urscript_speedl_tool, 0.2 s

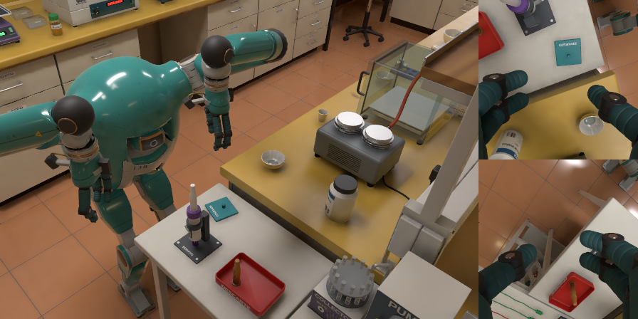R -283 667 636, 0 100 0, 7 0 100, 39, tips 0 -29 145, 12 28 146, -12 28 146. L -38 649 877, -1 100 0, -36 0 93, 55, tips 0 36 145, 12 -36 147, -12 -36 146. Base. Camera 968, 2 64 77, 100 -3 0

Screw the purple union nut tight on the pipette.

halt
